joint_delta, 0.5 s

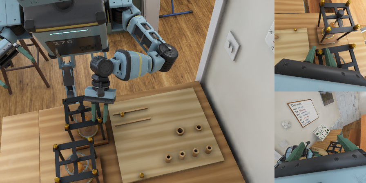R joints 92 36 -18 127 -120 71 37, 516 -144 449, 75 66 -7, 63 -75 -20, 110. L joints 107 30 -65 107 -123 89 52, 587 88 203, 57 -19 -80, -30 -95 1, 32. Torso joints 396. Base. Camera 1162 147 1134, -59 9 -81, 17 99 -1

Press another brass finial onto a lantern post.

R499500500500500500500500 L517497511488518512489503 B500500500
